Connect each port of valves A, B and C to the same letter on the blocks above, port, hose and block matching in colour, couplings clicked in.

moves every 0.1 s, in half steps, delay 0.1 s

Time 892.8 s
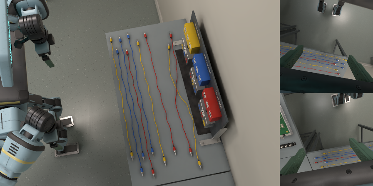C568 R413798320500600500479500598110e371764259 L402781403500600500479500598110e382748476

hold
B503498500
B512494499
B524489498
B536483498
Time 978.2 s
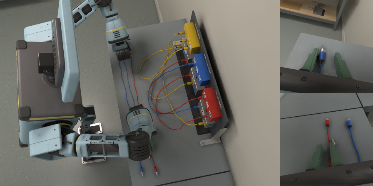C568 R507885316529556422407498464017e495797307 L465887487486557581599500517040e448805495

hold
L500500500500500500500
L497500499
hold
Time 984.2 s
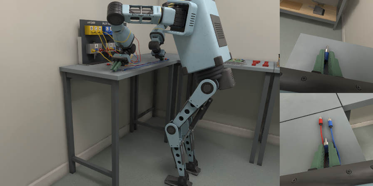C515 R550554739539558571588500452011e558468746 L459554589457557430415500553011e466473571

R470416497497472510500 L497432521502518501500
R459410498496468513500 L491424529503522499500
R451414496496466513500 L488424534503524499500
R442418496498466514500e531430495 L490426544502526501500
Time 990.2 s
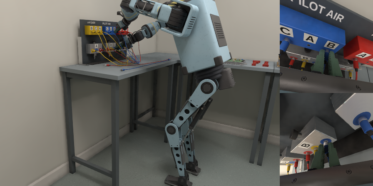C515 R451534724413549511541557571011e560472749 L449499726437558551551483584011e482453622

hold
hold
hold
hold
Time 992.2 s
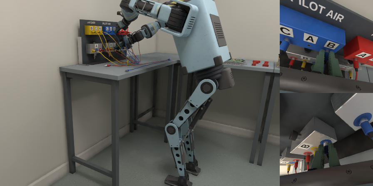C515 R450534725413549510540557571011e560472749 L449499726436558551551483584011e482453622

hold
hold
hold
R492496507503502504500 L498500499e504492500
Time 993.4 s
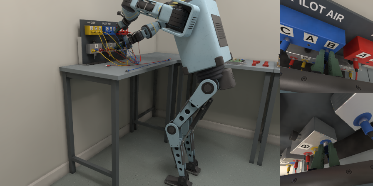C515 R450534725413548511540557571011e560473748 L449499726436558550551483584011e483453623

R501496503502500501500 L504500495498502499500
R504496500500500500500 L504500495
hold
R503496499
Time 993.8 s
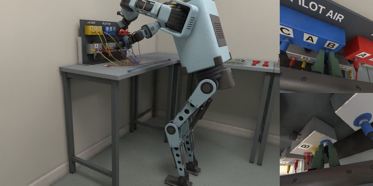C515 R450534725413549510540557572011e560472749 L449499726437558551552483584011e482452622

hold
hold
hold
hold
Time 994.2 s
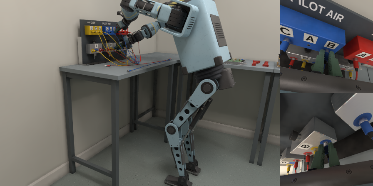C515 R450534725413548510540557571011e560473749 L449499726436558551552483584011e483452622

hold
hold
hold
hold
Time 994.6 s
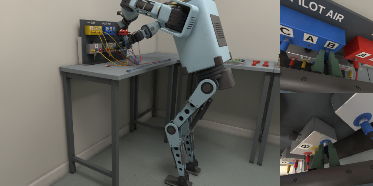C515 R450534725413548510540557571011e560473749 L449499726436558551552483584011e483452622

hold
hold
hold
hold
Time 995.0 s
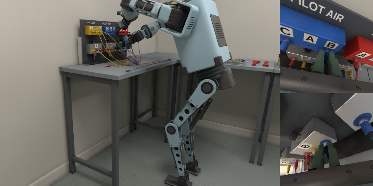C515 R450534725413548510540557571011e560473749 L449499726436558551552483584011e483452622

hold
hold
hold
hold
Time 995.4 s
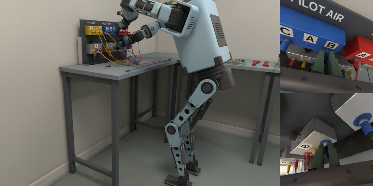C515 R450534725413548510540557571011e560473749 L449499726436558551552483584011e483452622

hold
hold
hold
hold
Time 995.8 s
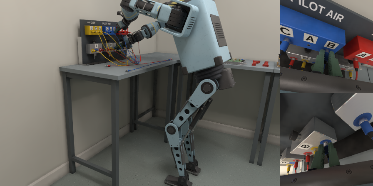C515 R450534725413548510540557571011e560473749 L449499726436558551552483584011e483452622

hold
hold
hold
hold
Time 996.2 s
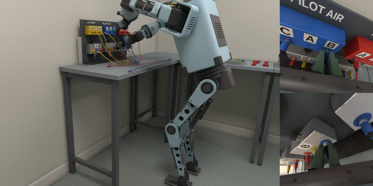C515 R450534725413548510540557571011e560473749 L449499726436558551552483584011e483452622

hold
hold
hold
hold
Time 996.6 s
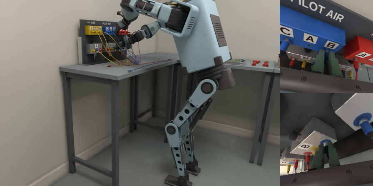C515 R450534725413548510540557571011e560473749 L449499726436558551552483584011e483452622

hold
hold
hold
hold
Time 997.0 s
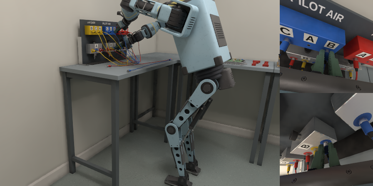C515 R450534725413548510540557571011e560473749 L449499726436558551552483584011e483452622

hold
hold
hold
hold
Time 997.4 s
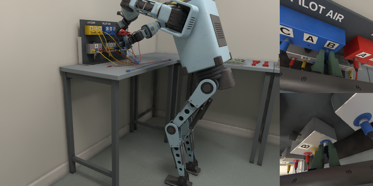C515 R450534725413548510540557571011e560473749 L449499726436558551552483584011e483452622

hold
hold
R504498500
R502500501500500500510
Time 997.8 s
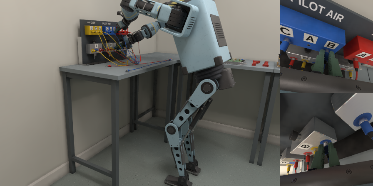C515 R450534725413548510540557571011e560473749 L449499726436558551552483584011e483452622

R502500501500500500508
hold
hold
hold
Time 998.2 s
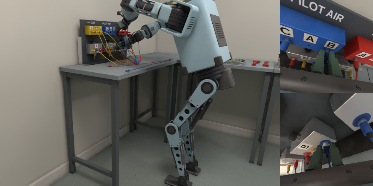C515 R450534725413549510540557571019e561473749 L449499726436558551551483584011e483452622

R502500496
R503500495500502500481
hold
hold
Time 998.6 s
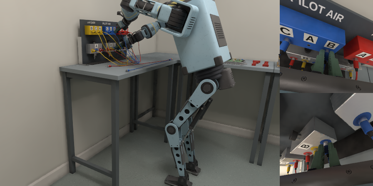C515 R450534725413548511541557571011e560473749 L449499726436558551551483584011e483452622

hold
hold
hold
R495502502499502502500
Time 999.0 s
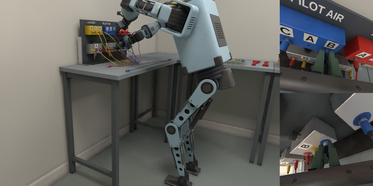C515 R450534725413548511541557571011e560473749 L449499726436558551551483584011e483452622

R488502507501502503500
R479502512503504504500
R470502517503504504500
R466502519
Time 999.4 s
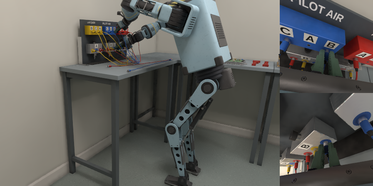C515 R450534725413548511541558571011e560474749 L449499726436558551551483584011e483453622

R465502521502504505500
R465502521504506506500
R468502520 L504500497501500498500
R484502510502502501500 L504500497
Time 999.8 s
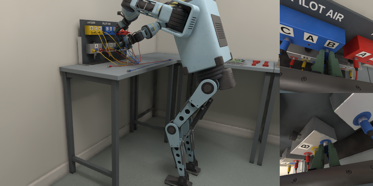C515 R450534725413547511541558571011e560474749 L449499726436558551551483584011e483453622

R500502500501500498500
R504502497
R504502497498500499500
hold
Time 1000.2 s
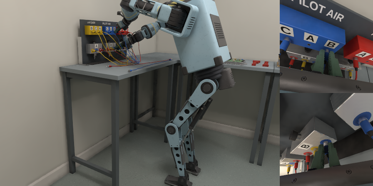C515 R450534725413548511541558571011e560474749 L449499726436558551551482584011e482452622

hold
hold
hold
hold
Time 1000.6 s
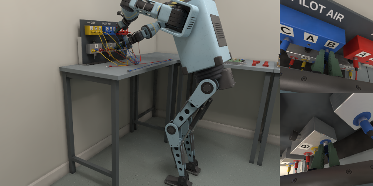C515 R450534725413548511541558571011e561474749 L449499726436558551551482584011e482452622

hold
hold
hold
hold
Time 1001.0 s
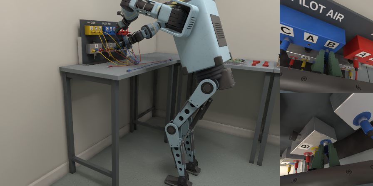C515 R450534725413548511541558571011e561474749 L449499726436558551551482584011e482452622

hold
hold
R504502497501500498500
hold
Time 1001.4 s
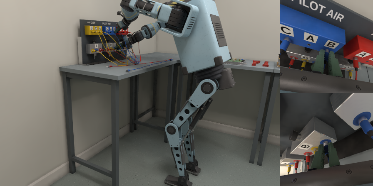C515 R450534725413548511541558571011e561474749 L449499726436558551551482584011e482452622

hold
hold
hold
hold
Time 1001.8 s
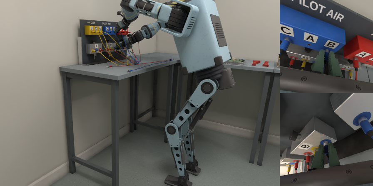C515 R450534725413548511541558571011e561474749 L449499726436558551551482584011e482452622

hold
hold
hold
hold
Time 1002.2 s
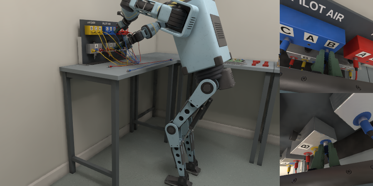C515 R450534725413548511541558571011e560474749 L449499726436558551551482584011e482452622

hold
hold
hold
hold
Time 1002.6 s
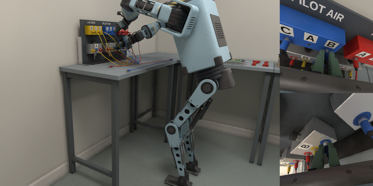C515 R450534725413548511541558571011e560474749 L449499726436558551551482584011e482452622

hold
hold
hold
hold
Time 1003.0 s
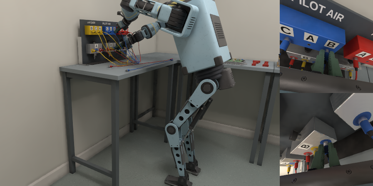C515 R450534725413548511541558571011e560474749 L449499726436558551551482584011e482452622

hold
hold
hold
hold
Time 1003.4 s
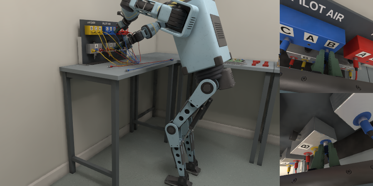C515 R450534725413548511541558571011e560474749 L449499726436558551551482584011e482452622

hold
hold
hold
hold
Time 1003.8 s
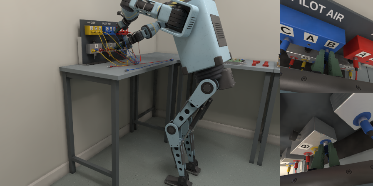C515 R450534725413548511541558571011e560474749 L449499726436558551551482584011e482452622

hold
R496502503500500500500
R488502507501502503500
R481502511
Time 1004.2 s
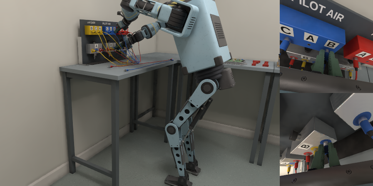C515 R450534725413548511541558571011e560474749 L449499726436558551551483584011e482452622

R475504515503502504500
R473504516503504504500
R469504518
Re486508487
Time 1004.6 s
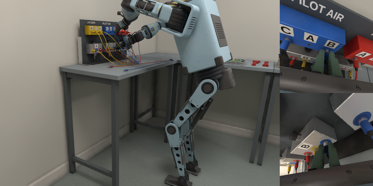C515 R450534725413548511540558571011e560474749 L449499726436558551551483584011e483453622

hold
hold
hold
hold
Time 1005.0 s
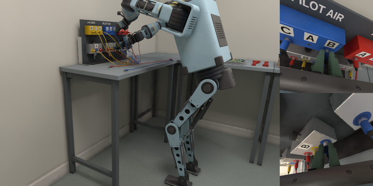C515 R450534725413548511540558571011e560474749 L449499726436558551551483584011e483453622

hold
R470504517
R481502511501502503500
R493502505500500500500
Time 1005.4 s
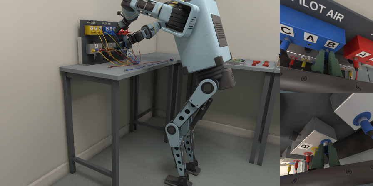C515 R450534725413548511540558571011e560474749 L449499726436558551551483584011e483453622

R502500501
R509500495
R513500491
R519500487
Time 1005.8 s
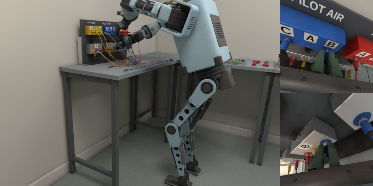C515 R450534725413548511540558571011e561474750 L449499726437558551551482584011e482452622

R525500485
R531502482
R535502479e511490510
R535502479e511488510
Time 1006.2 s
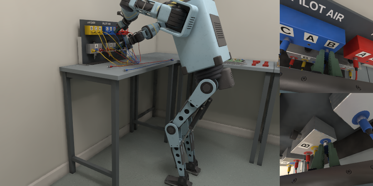C515 R452534723412546512540558571011e561475750 L449499726437558551551482584011e482452622

Re506492505
R501496498
hold
hold
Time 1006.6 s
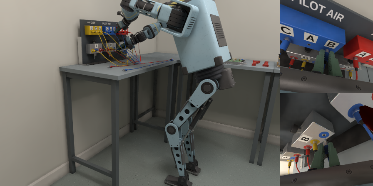C515 R455534722413548511541558571011e563473751 L449499726436558551551482584011e483452622

hold
hold
hold
hold
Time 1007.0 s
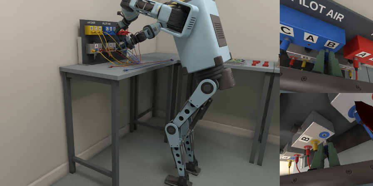C515 R455534722413548511540558571011e563473751 L449499726436558551551482584011e482452622

hold
hold
R492500503
R484500506
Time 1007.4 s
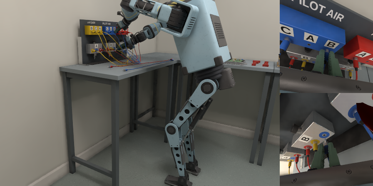C515 R455534722413548511540558571011e563473751 L449499726436558551551483584011e482452622

R480500508
R480500510
R479500512
R473500514502502501500
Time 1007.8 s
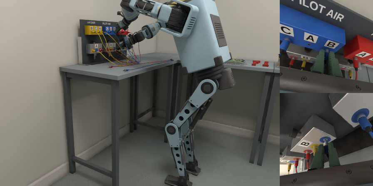C515 R451534724413548510540558571011e561474750 L449499726436558551551483584011e482452622

R470500517503504504500
R469500518
R464502520504506506500
R460502523
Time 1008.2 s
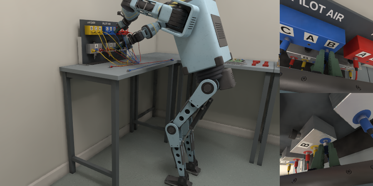C515 R450535724413548510540558571011e560474749 L450499726436558551551483584011e483453622

R460502523504506506500
hold
hold
hold
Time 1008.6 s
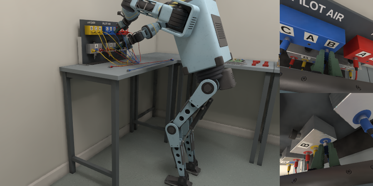C515 R450535724413548510540558571011e560474749 L450499726436558551551483584011e483453622

hold
hold
hold
hold
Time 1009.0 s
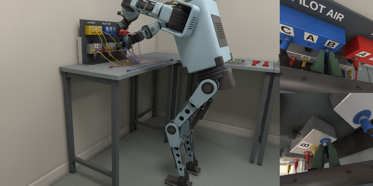C515 R450535724413548510540558571011e560474749 L450499726436558551551483584011e482453622

hold
hold
hold
hold
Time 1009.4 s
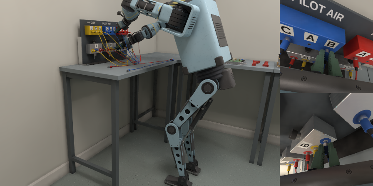C515 R450535724413548510540558571011e560474749 L450499726436558551551483584011e482453622

hold
hold
hold
hold
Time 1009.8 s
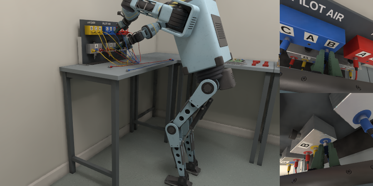C515 R450535724413548510540558571011e560474749 L450499726436558551551483584011e482453622

hold
hold
hold
hold
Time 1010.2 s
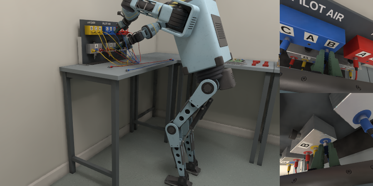C515 R450535724413548510540558571011e560474749 L450499726436558551551483584011e482453622

hold
hold
hold
hold
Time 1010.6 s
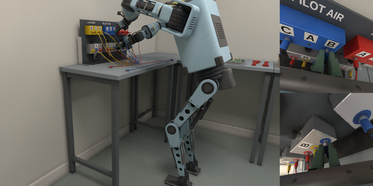C515 R450535724413548510540558571011e560474749 L450499726436558551551483584011e482453622

hold
hold
hold
hold
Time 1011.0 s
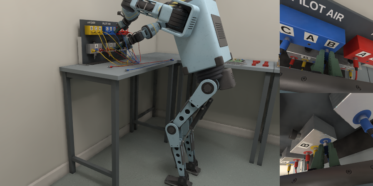C515 R450535724413548510540558571011e560474749 L450499726436558551551483584011e482453622

hold
hold
hold
hold
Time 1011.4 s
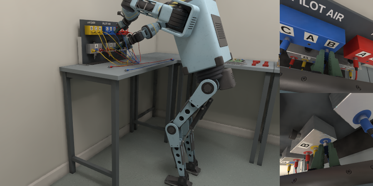C515 R450535724413548510540558571011e560474749 L450499726436558551551483584011e482453622

hold
hold
hold
hold
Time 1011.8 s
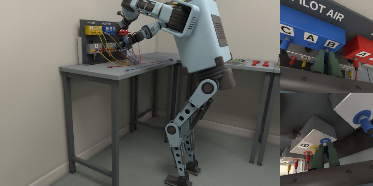C515 R450535724413548510540558571011e560474749 L450499726436558551551483584011e482453622

hold
hold
hold
hold
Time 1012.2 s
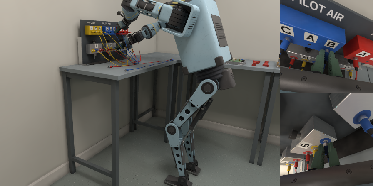C515 R450535724413548510540558571011e560474749 L450499726436558551551483584011e482453622

hold
hold
hold
hold
